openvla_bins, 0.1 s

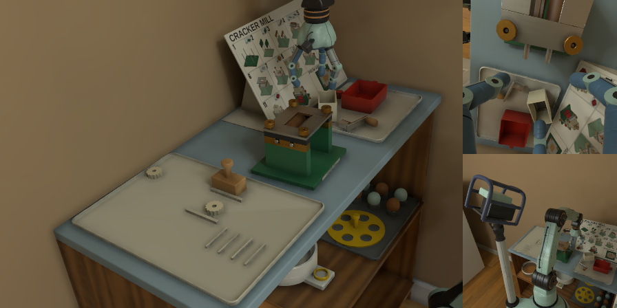R 213 -188 1317, 9 86 51, -62 -35 70, 83, tips 0 -49 147, 43 25 147, -42 25 146. Base. Camera 713, -9 -85 -52

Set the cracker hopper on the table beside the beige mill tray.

134 123 146 126 105 112 149 128 128 128 128 128 128 128 128 128 128 128 128
